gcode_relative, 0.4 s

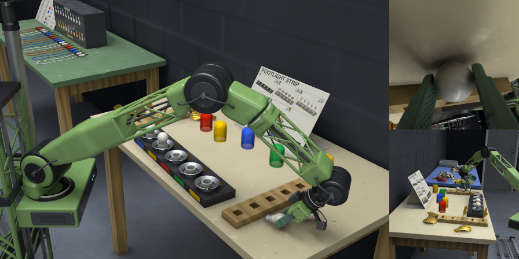R 856 -212 16, -56 32 -77, -50 -87 0, 43. Base. Camera 580 -1455 959, 0 90 -44, 100 0 0

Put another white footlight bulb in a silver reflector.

G91 G1 X-1.4 Y0.9 Z13.1 A0.0 B0.0 C0.0 S40.8
